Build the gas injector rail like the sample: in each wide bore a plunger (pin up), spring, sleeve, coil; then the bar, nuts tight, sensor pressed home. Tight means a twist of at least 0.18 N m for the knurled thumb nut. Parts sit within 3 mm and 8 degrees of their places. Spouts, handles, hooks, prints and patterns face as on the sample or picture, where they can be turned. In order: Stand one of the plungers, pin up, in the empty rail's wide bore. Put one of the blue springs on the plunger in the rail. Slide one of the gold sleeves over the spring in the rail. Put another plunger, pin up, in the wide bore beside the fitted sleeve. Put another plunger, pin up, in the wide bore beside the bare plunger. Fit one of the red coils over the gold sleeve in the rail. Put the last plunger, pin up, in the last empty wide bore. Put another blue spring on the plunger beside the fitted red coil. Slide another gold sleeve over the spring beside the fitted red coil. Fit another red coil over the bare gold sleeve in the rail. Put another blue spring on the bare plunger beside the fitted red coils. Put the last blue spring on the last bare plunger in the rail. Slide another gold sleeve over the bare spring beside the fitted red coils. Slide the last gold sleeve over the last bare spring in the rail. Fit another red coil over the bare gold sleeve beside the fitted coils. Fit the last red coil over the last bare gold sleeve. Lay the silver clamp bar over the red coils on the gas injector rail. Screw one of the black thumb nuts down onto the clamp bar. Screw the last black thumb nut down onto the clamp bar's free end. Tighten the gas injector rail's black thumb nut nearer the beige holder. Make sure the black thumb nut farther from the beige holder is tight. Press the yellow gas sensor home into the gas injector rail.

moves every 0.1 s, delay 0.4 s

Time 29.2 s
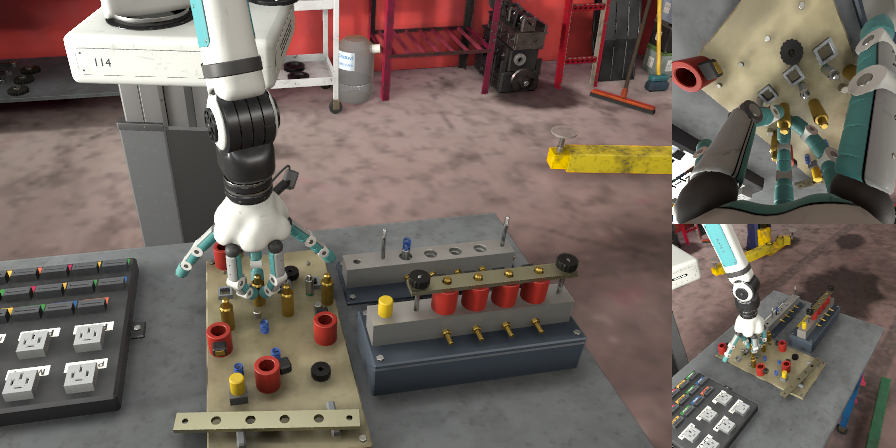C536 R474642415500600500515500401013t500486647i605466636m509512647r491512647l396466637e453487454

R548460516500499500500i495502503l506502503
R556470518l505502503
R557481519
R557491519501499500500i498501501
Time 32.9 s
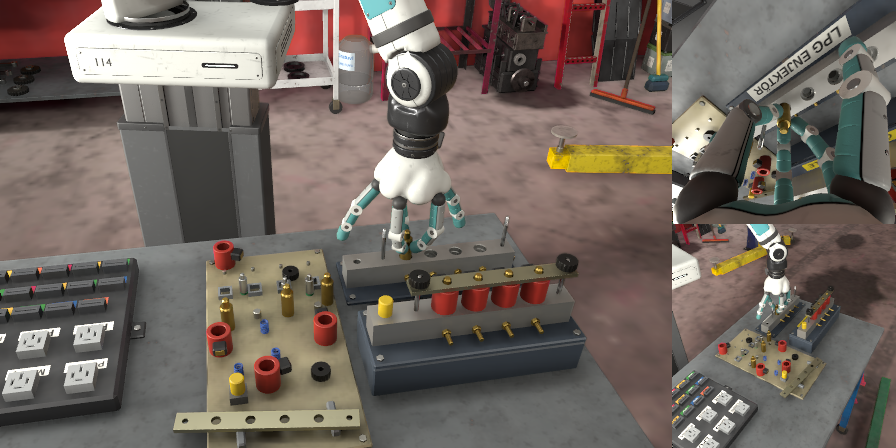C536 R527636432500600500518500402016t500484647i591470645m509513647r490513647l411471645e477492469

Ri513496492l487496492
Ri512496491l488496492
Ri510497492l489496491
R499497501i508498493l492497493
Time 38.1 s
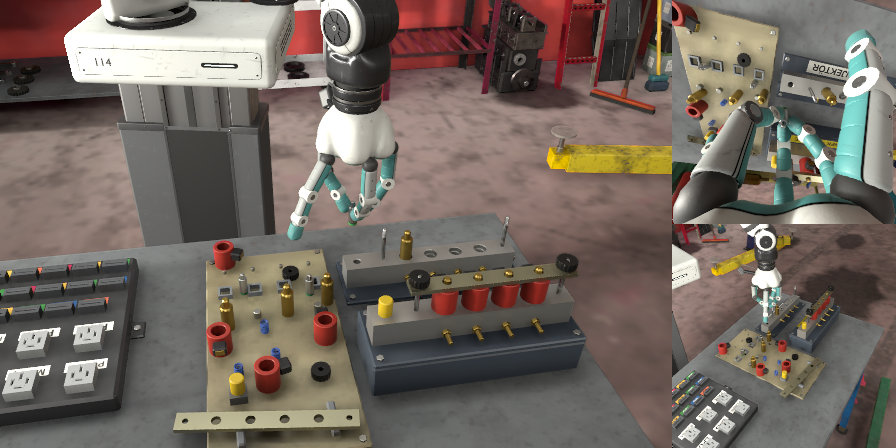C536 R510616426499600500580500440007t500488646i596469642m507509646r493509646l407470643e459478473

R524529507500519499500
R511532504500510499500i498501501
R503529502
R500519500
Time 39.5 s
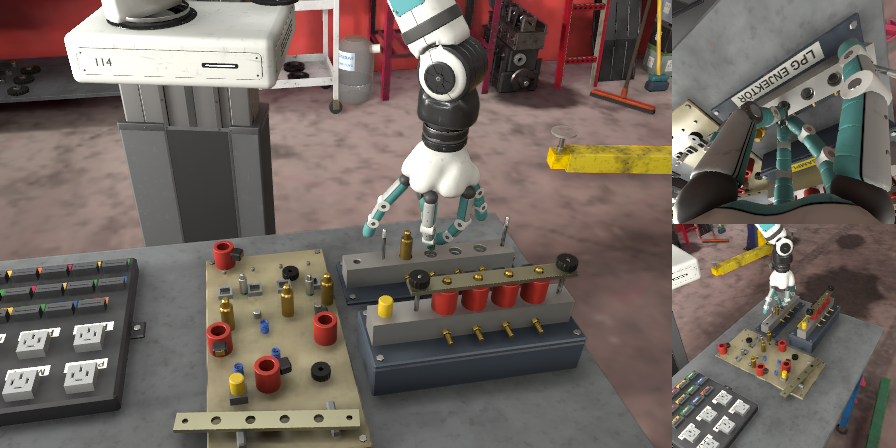C536 R537634434500600500525500403007t500488646i590471645m507509646r493509646l411471645e481494471

R499505501
R499506501
R499506501
R499505501t500506497m497495497r503495497
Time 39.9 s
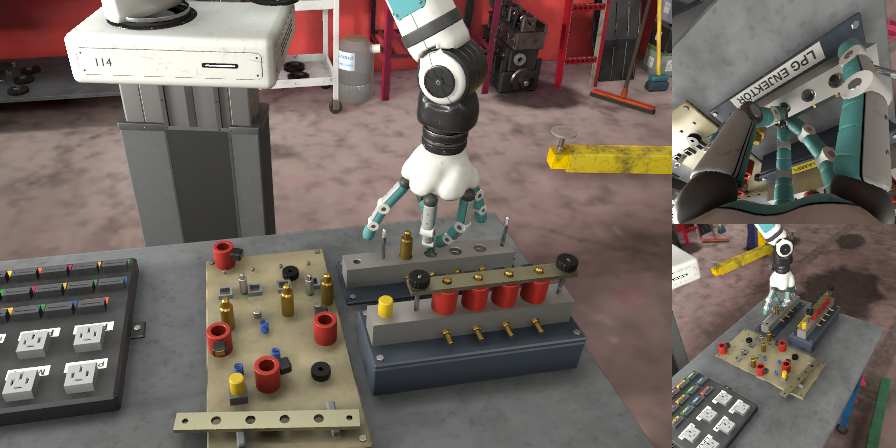C536 R537636434500600500525500403007t500488646i590471645m507509646r493509646l411471645e481495470

R499504500t500502499m499498499r501498499
R499503500t500499500m500501500r500501500
R499501501m500501500r500501500
Rm500501500r500501500
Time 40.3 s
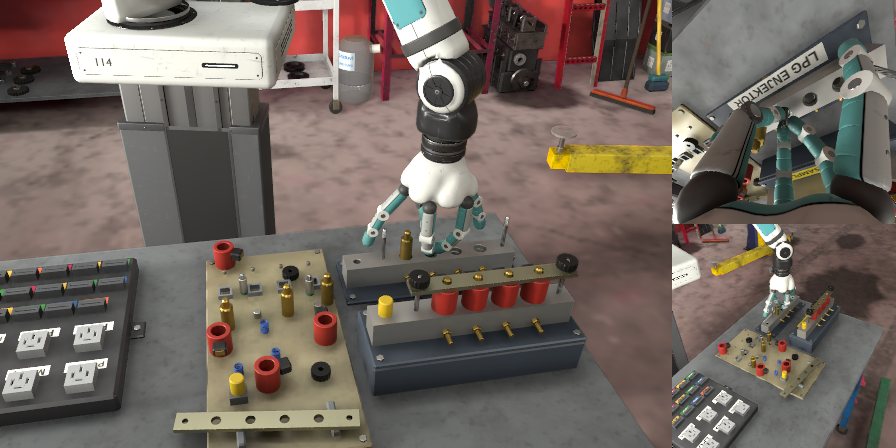C536 R537639434500600500525500403007t500488646i590471645m507509646r493509646l411471645e482497469

Rt500499500m501501500r499501500
Rt500497500m502502500r498502500
Rm502503500
Ri509497495m502503500r498502500l491497495
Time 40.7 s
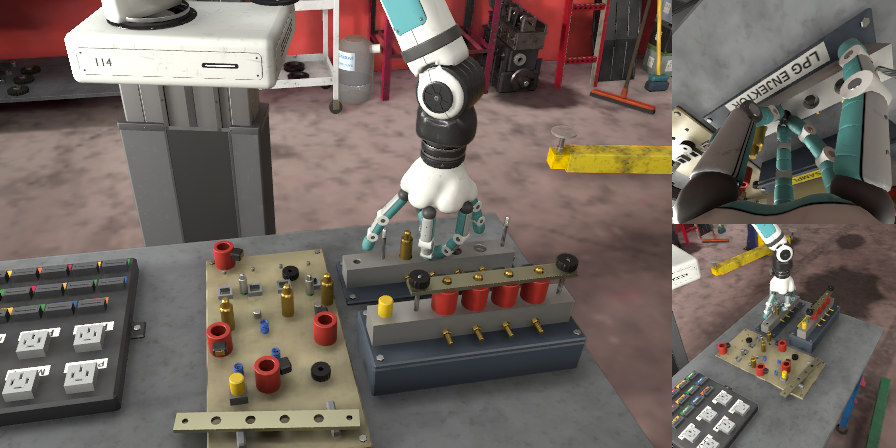C536 R537640434500600500525500403010t500486646i590471645m508510647r493510647l411471645e483498469

Ri513495492r499502500l487496492
Ri517494488l484495490
Ri512496491l487496491
R499496501t500499500i509497493l490497492
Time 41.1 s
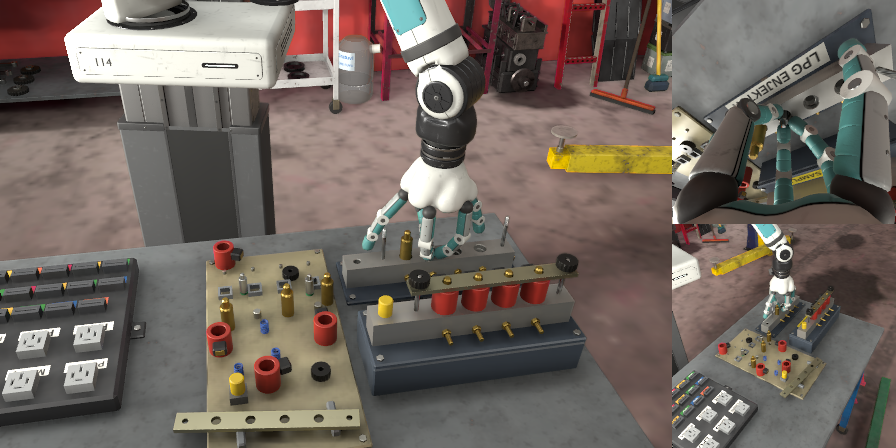C536 R537640434500600500525500403015t500484646i590471645m509512647r491512646l411471645e483498469

R499492501t500500501i506498496l494498494
R499481501i504499496l496499496
R498470500i502499498
R495462500
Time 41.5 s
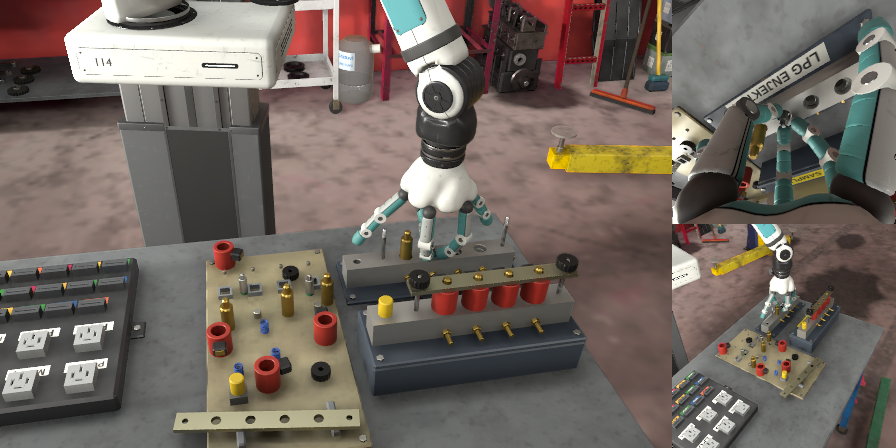C536 R537640434500600500525500403018t500483646i604466636m510514647r490513646l396466637e483498469

R489462499500501500500
R474469497
R459480494
R447490491500502500500
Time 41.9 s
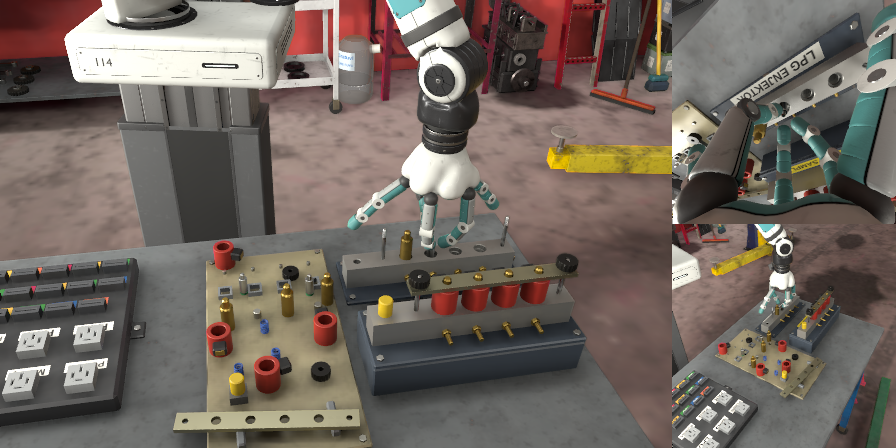C536 R537633434500600500525500403018t500483647i612464630m510514647r490514647l388464630e480493471

R441496490
R439498490500502501500
R439500491
R439503491500501501500
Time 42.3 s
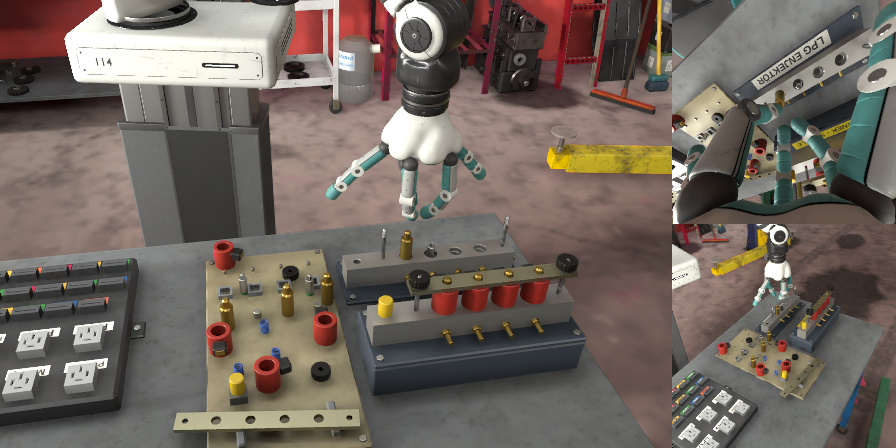C536 R527620432500600500524500403018t500483647i612463629m510514647r490514647l388464630e470483474

R439508490500502500500
R440519490
R443529491500501501500
R455534493500501501500
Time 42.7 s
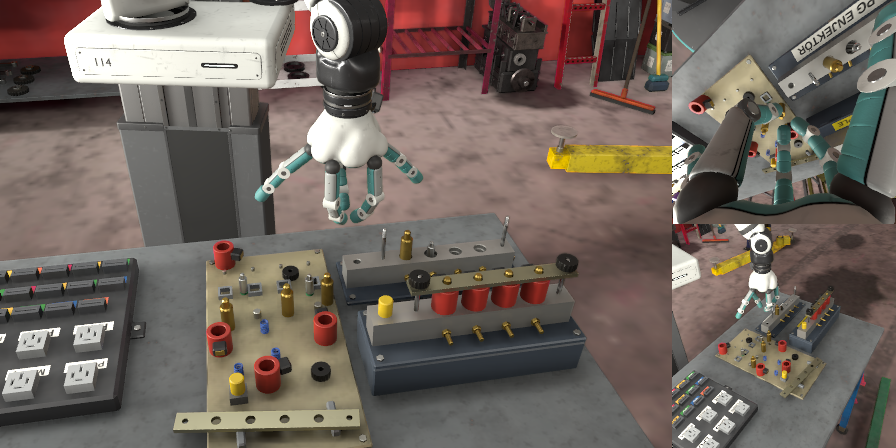C536 R501620427500600500521500402018t500483647i612463629m510514647r490514647l388464629e457477473

R468532496
R483522498
R493511500
R499503501499501500500
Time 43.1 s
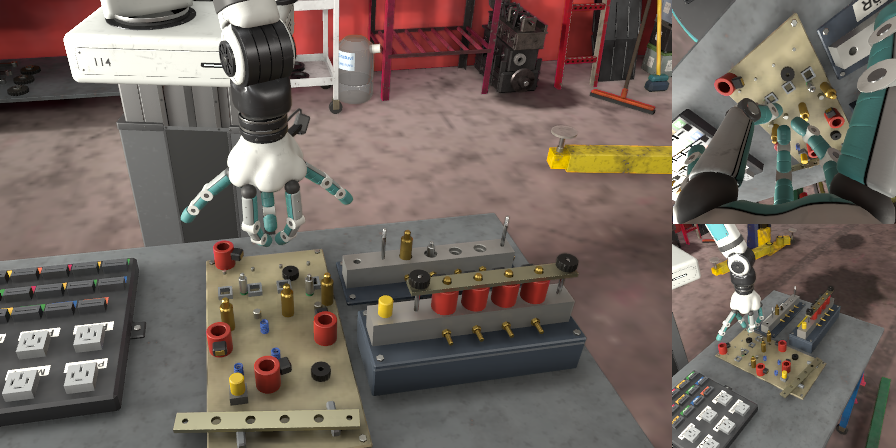C536 R479625423501600501520500402018t500483647i612463629m510514647r490514647l388464629e449477467

hold
R499499501
hold
R499500501
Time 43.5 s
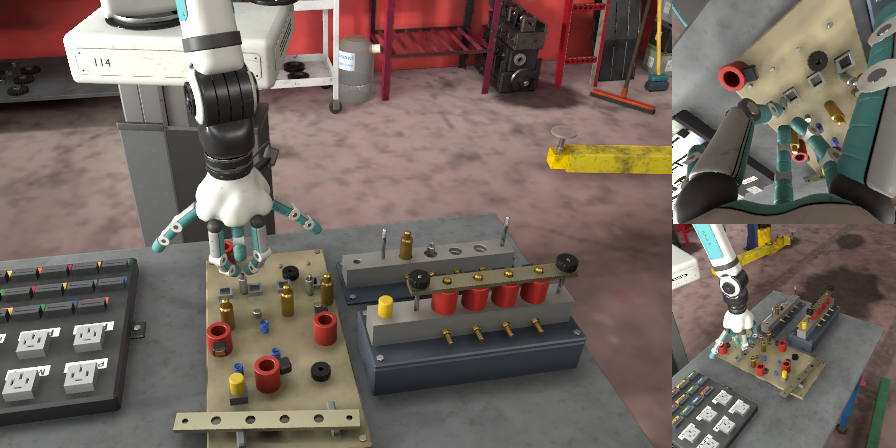C536 R468637421500600501519501402018t500483647i612463629m510514647r490514647l388464629e448482459

R499505501
R499510501500499500500
R499512500
R499511500
R499508501
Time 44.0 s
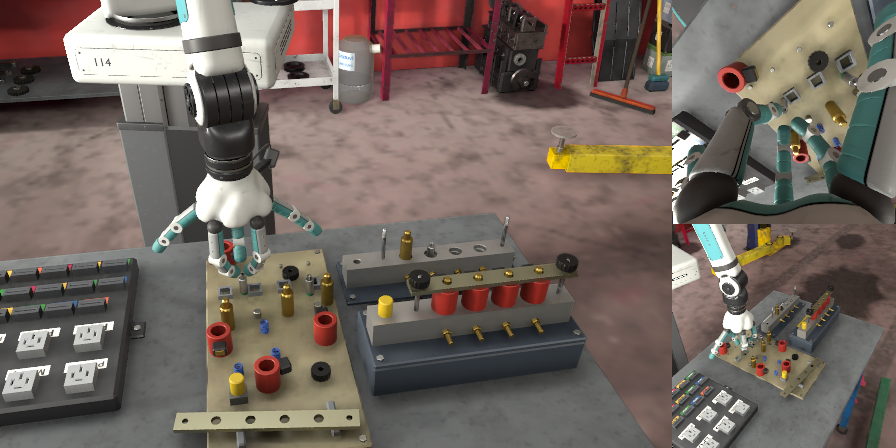C536 R468638421500600500518500402018t500483647i612463629m510514647r490514647l388464629e448482458

R499507502t500503499m499499500r501499500
R499505501t500506499m497496500r503496500
R499503501
R499501501t500505500m497496500r503496500
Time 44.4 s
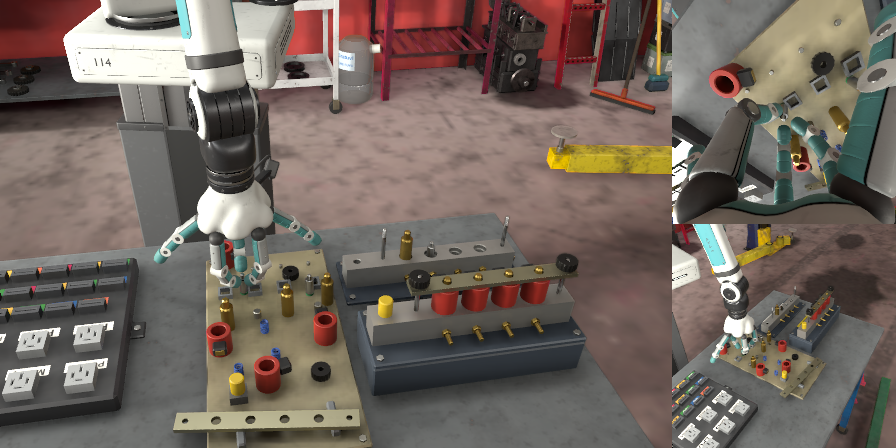C536 R467642421500600501519501402018t500483647i612463629m510514647r490514647l388464629e450485455

Rt500499500r503495500
Rt500502498m498498498r502498498
Rt500506496i496501504m496496496r503496496l502500502
R499499501t500509495i494502505m496495496r504496496l505501504
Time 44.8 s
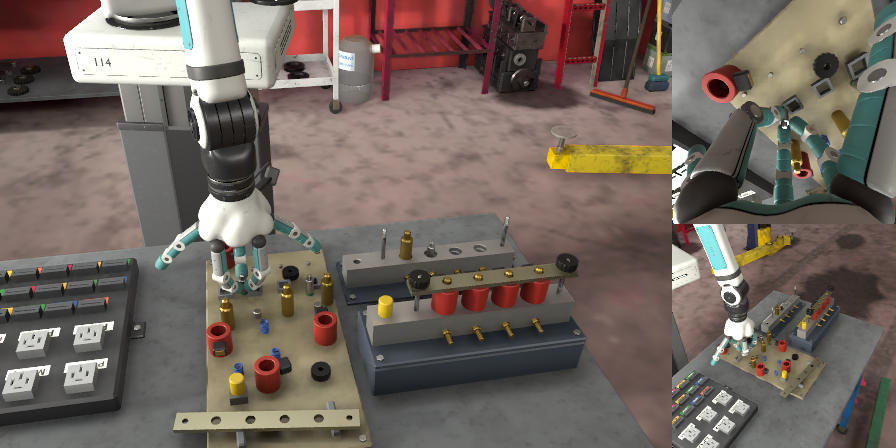C536 R467645421500600500519500402011t500488646i612463629m509511647r492511647l388464629e451487453

R499496501i494502505l506502505
R500492501i494502505l506502505
R503482502i494502505l506502505
R508472503i494502504r504495496l506502504
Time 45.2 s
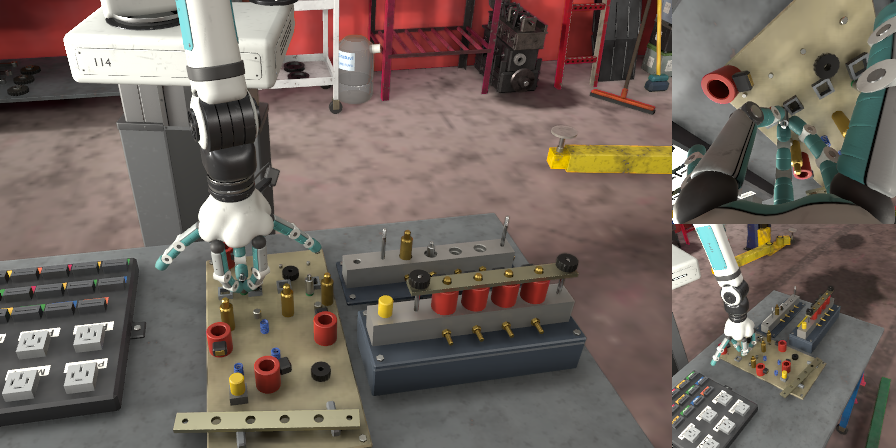C536 R467645421500600500519500402008t500488646i612463630m508510646r493510647l388464630e451487453

R521462505i494502504l506502504
R536457507i494502504m496494496l506502504
R549456509i494502504r504494496l507502504
R556459511i494502504l507502504
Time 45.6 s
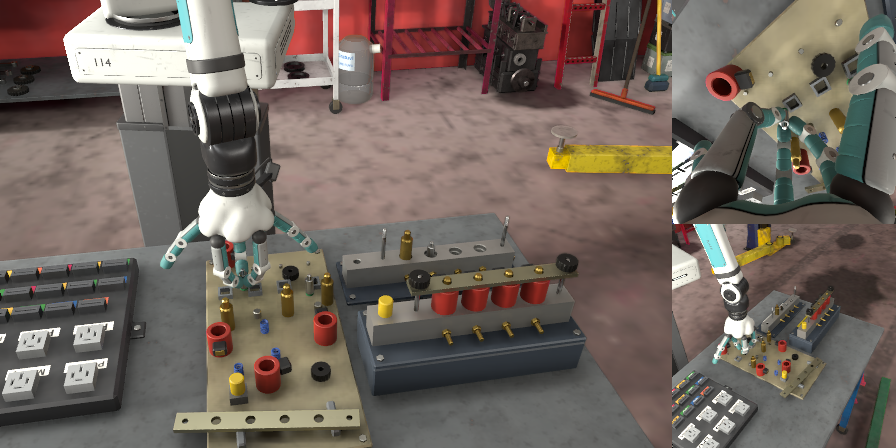C536 R468642421500600500519500402008t500489646i604466636m508510646r493510646l395466636e450485456

R558466511l506502503
R558475511l505502503
R558486511
R559496511500500500500
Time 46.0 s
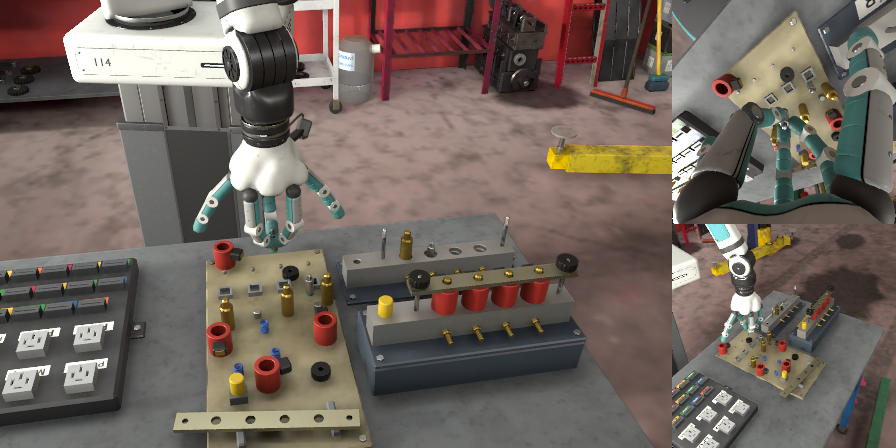C536 R482625424500600500519500402008t500489646i597468642m508510646r493510646l403468641e451476469

R558506511
R558515511
R556526511500501499500
R553534510
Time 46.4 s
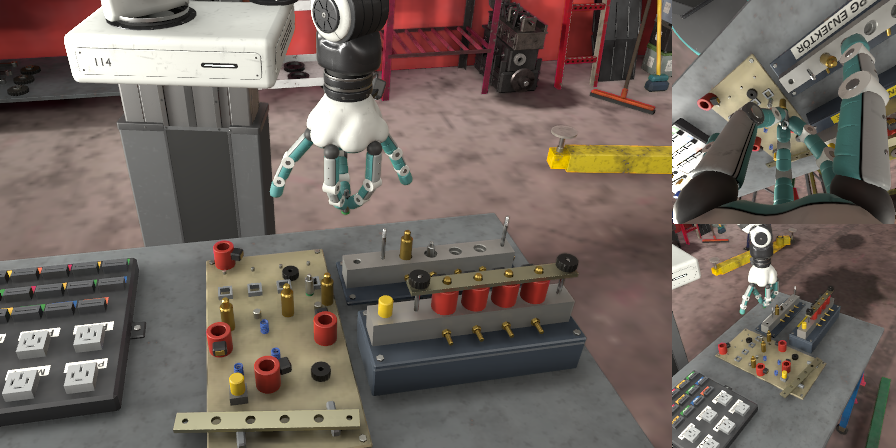C536 R508614428500600500519500402008t500489646i593470644m507510646r493510646l409471644e457476476

R541536508
R527532505
R513521502
R504510501
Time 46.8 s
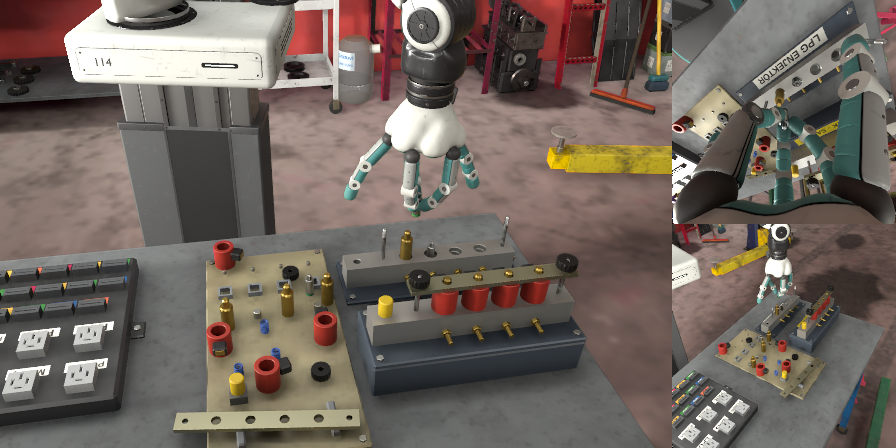C536 R533620433499600500518500402008t500489646i593470644m507510646r493510646l410471645e473486474

hold
R499500501
hold
hold
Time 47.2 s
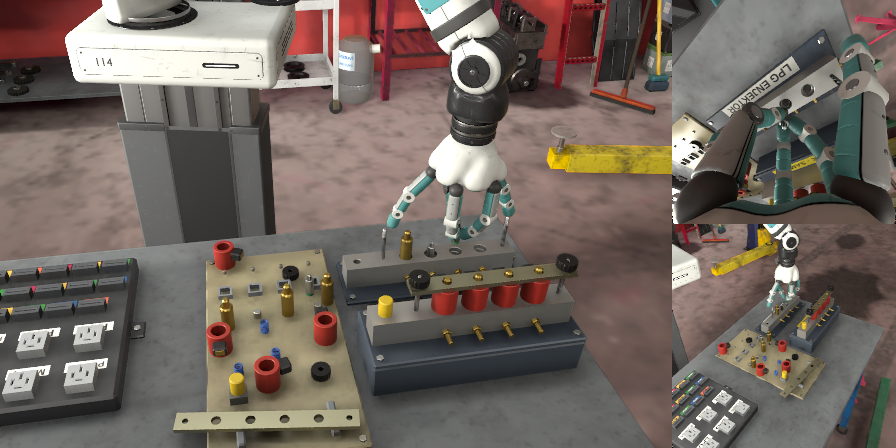C536 R546633436499600500518500402008t500489646i593470644m507510646r493510646l410471645e485498472

R499501500
R499504500
R499505500
R499504501
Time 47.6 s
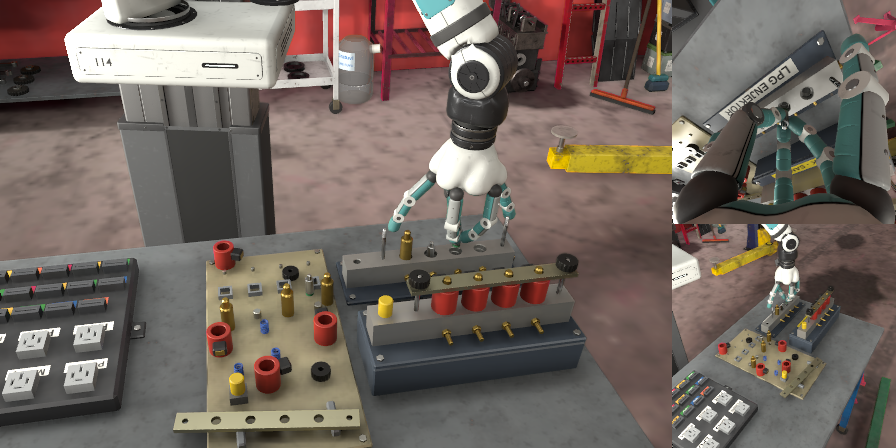C536 R547634436500600500518500402008t500489646i593470644m507510646r493510646l410471645e485498472

R499505501
R499506501
R499506501
R499505501t500506497m498495498r503496498l501500500
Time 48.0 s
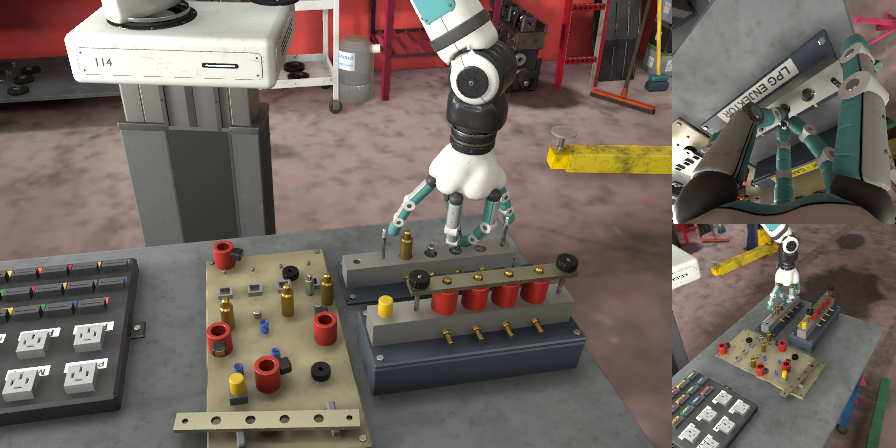C536 R547636436500600500518500402008t500489646i593470644m507510646r493510646l410471645e486499471

R499504501t500502499m499498499r501499499l501500500
R499502501t500499500m500501500r500501500l499500500
R499501501l499500500
Rt500499500m500501500r499501500
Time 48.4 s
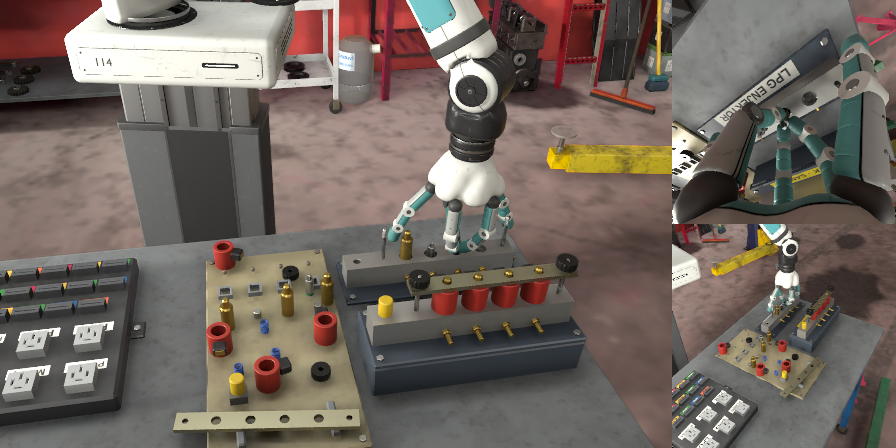C536 R547639436499600500518500402008t500489646i593470644m508510646r493510646l410471645e487501471

Rm501501500
Rt500497500m502503500r498503500
Rm503503500
Rt500497500m502503500
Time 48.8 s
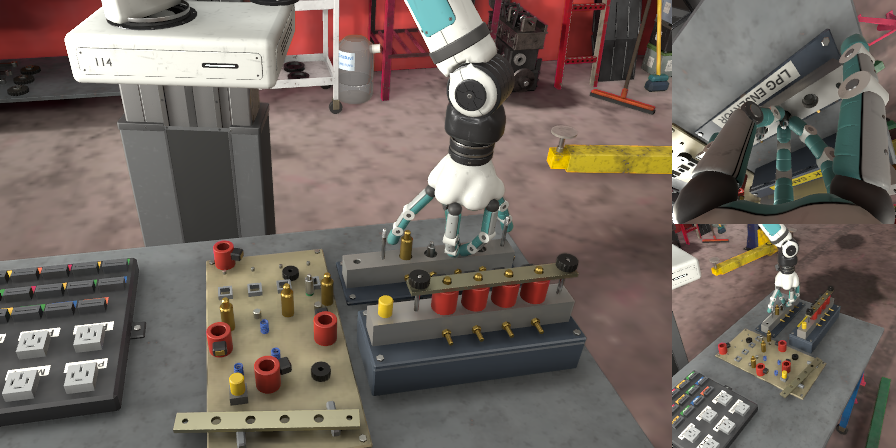C536 R547640436500600500518500402010t500488646i593470644m508511646r492511646l410471645e487502471

Rt500497500m502502500
Rm500501500r499501500
R499498500
R499496500t500501500
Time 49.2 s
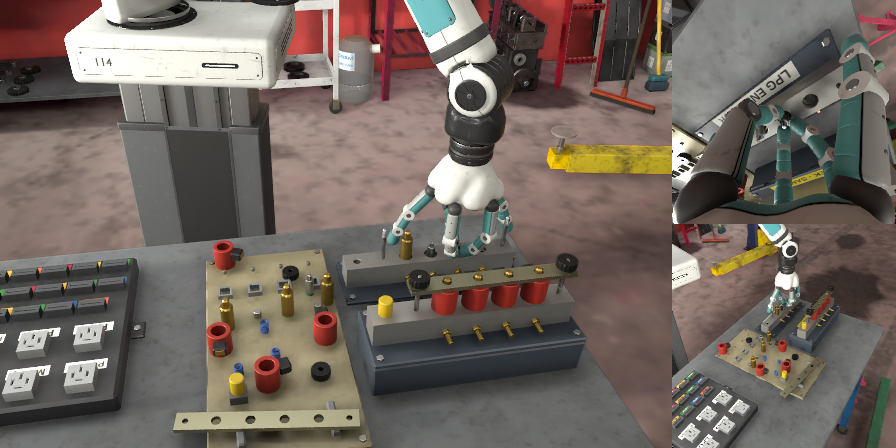C536 R547640436500600500518500402015t500486646i593470644m510513646r491513646l410471645e487502471

R499490501t500497500i507498496m502502500r498503500l493498496
R499480501t500493501i511497493m504505501r496506501l487496492
R498469501t500491501i510497493m505507501r495507501l485495490
R495461499500502500500i508497494l485495490
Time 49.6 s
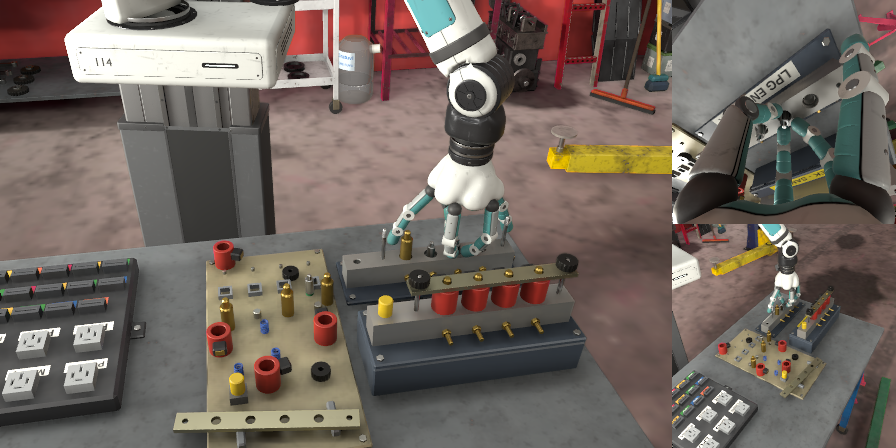C536 R547640436500600500518500402018t500483646i593470644m510514646r490514646l410471645e487502471

R489458496500507500500i509497493r498503500l489496492
R476460489500517500500t500498500i509497493
R463466483501525500500t500499500l497499497
R453477477501532500500i503499497
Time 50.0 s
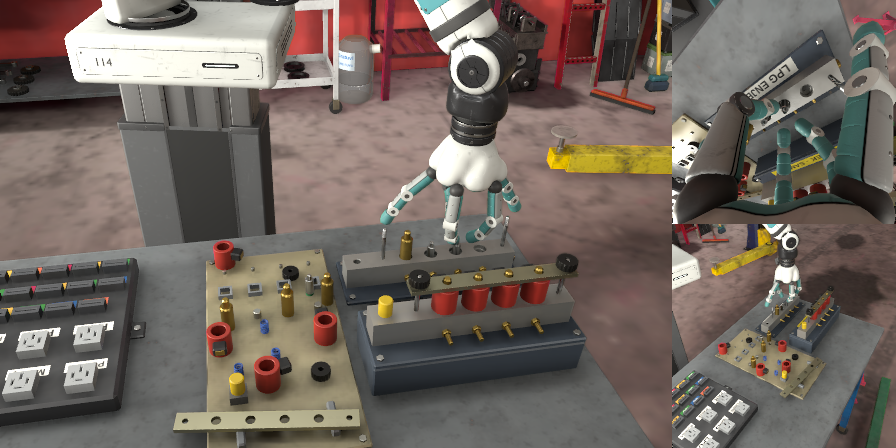C536 R546631436500600500518500402032t500476647i603467638m514519647r486519647l397467637e484497472

R447488475500536500500
R445495474500538501500i503499497l497499497
R445498474500538501500
R445499474500537501500
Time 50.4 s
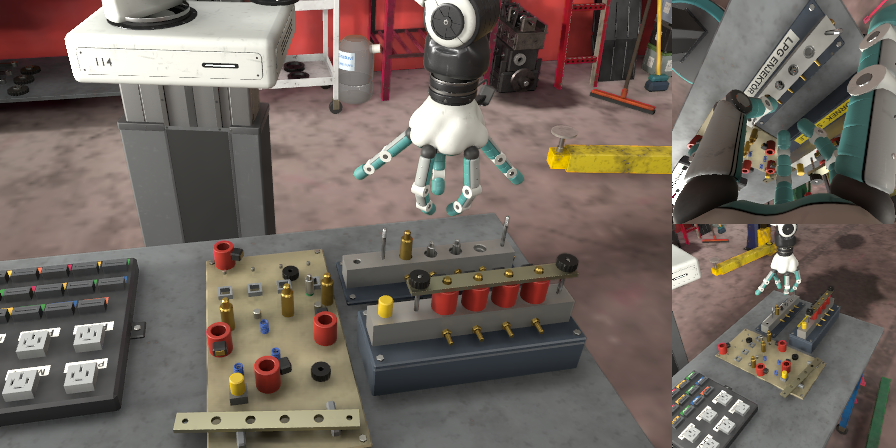C536 R535615430500600500489500401037t500473647i611464631m515521647r484521647l389464631e473486474

R445500474500537500500
R445501474500538500500
R445504475500538501500
R446512475499537501500
